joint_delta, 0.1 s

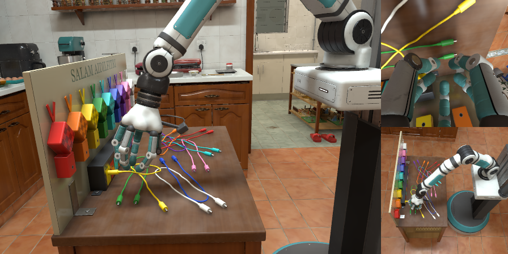R joints -19 44 95 10 21 -19, 670 232 894, 29 17 -94, 82 47 34, 33, tips 0 -25 147, 23 -7 146, 14 20 146, -14 19 146, -23 -8 147. Torso joints 722. Base. Camera 515 908 1184, 1 -96 -28, -100 0 -4

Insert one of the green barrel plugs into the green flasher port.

R492557369475674392501i501500500m500500500r500501500l500500500
